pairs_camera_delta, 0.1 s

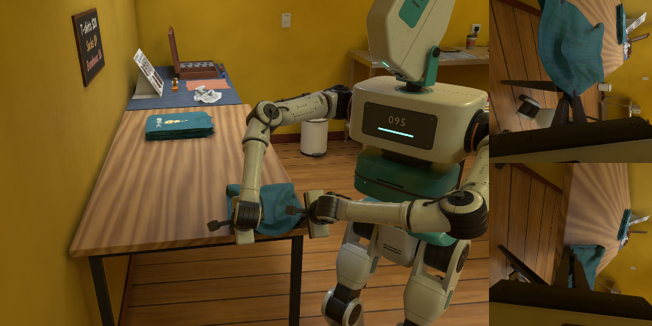R -21 191 1270, -11 24 96, -11 -97 23, 8. L 185 177 1293, -11 24 96, -10 -97 23, 8. Base. Camera 734, -2 -91 -41

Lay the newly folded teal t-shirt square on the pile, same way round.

R: position x=+0 y=-25 z=-11 rotation rx=-0.1 ry=-0.1 rz=+0.0 grip=-2 | L: position x=+0 y=-25 z=-11 rotation rx=-0.1 ry=+0.0 rz=+0.0 grip=-2 | base forward=+0 left=+0 turn_left=+0.0
